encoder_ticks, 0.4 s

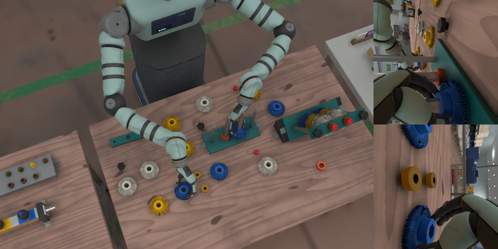R joints 73 38 -50 68 42 -67 29, 750 -205 25, 33 -49 -81, 87 49 6, 41, tips 14 14 105, 18 66 106, 4 69 105. L joints 65 55 -55 106 63 -50 -7, 605 102 40, 58 7 -81, -20 98 -6, 30, tips 14 -23 105, 18 -66 105, 4 -67 105. Torso joints 153. Base. Camera 1094 -308 1525, -37 13 -92, 37 93 -1
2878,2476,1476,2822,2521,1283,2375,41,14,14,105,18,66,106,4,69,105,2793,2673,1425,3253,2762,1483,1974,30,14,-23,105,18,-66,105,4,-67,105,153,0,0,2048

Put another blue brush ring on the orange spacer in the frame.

2878,2476,1476,2822,2521,1283,2375,17,15,29,103,18,58,104,3,67,105,2793,2673,1425,3253,2762,1483,1974,15,15,-36,101,18,-55,103,4,-66,105,153,0,0,2048
